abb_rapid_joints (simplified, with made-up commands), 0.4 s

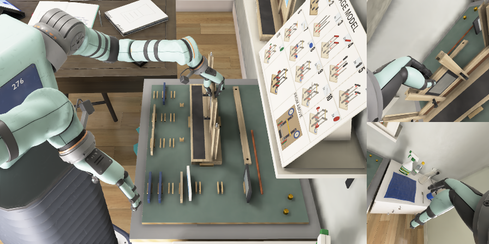R joints 120 55 -88 117 -124 91 -117, 431 -54 453, 0 0 -100, 100 0 0, 81, tips 13 -10 103, 18 89 104, 3 90 105. L joints -13 41 26 113 58 -90 49, 337 539 163, -1 2 -100, -87 -49 0, 3, tips 14 -31 105, 18 -47 106, 4 -47 106. Torso joints 340. Base. Camera 746 -316 1106, -34 56 -76, 85 53 0
T_ROB_R: MoveAbsJ [120.3,54.6,-88.4,117.2,-124.3,91.3,-116.6], v10, fine, tool0;
T_ROB_R: g_MoveTo 80.6;
T_ROB_R: Set_thumb [12.6,-10.3,103.3];
T_ROB_R: Set_index [17.8,89.0,104.3];
T_ROB_R: Set_middle [3.4,89.6,105.3];
T_ROB_L: MoveAbsJ [-12.9,41.1,25.7,113.2,58.0,-89.9,48.5], v10, fine, tool0;
T_ROB_L: g_MoveTo 3.0;
T_ROB_L: Set_thumb [13.6,-31.2,104.9];
T_ROB_L: Set_index [17.8,-47.0,105.7];
T_ROB_L: Set_middle [3.8,-46.6,105.8];
Set_torso [340.0];
Set_base [0.0,0.0,0.0];

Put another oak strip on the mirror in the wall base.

T_ROB_L: MoveAbsJ [-12.9,41.1,25.7,113.4,58.1,-90.1,48.8], v10, fine, tool0;
T_ROB_L: g_MoveTo 9.4;
T_ROB_L: Set_thumb [13.6,-28.4,105.0];
T_ROB_L: Set_index [18.0,-50.4,105.7];
T_ROB_L: Set_middle [3.8,-50.7,105.9];
Set_base [0.1,-0.1,0.0];
